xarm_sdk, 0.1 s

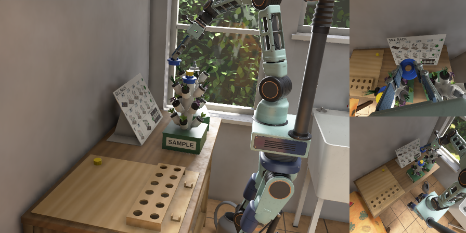R 517 -250 440, 56 15 -82, 26 -97 0, 38. Base. Camera 128 1473 790, 20 -91 -36, -97 -23 5
arm.set_servo_cartesian([516.8, -249.9, 439.6, -179.9, -35.3, 15.0])
arm.set_gripper_position(236)
base.move(0.0, 0.0, 0.0)

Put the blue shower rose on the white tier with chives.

arm.set_servo_cartesian([493.3, -301.1, 443.7, -179.8, -35.3, 13.0])
arm.set_gripper_position(178)
base.move(0.0, 0.1, 0.0)
